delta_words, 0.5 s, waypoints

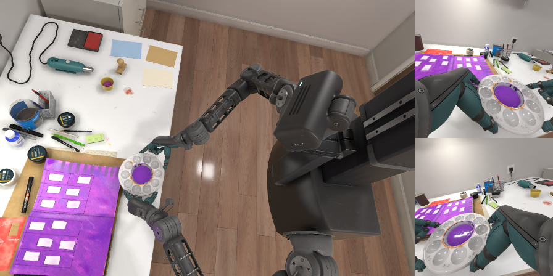R 9 1096 379, -33 73 -60, -88 0 48, 69, tips 14 -8 124, 11 108 122, 6 43 71, -10 40 63. L -27 1095 244, 3 74 67, 100 0 -4, 69, tips 14 8 124, 11 -109 122, 6 -43 70, -10 -40 63. Base. Camera 1173, 19 89 41, 98 -21 0

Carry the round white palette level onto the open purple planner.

R left 61 up 3 near 28 tipnear 1 ccw 4 close 15t501505501i504489504m500500500r500500500 L left 53 up 2 near 20 ccw 2 close 15t501497501i504506503m500500501r500500500 B500500500
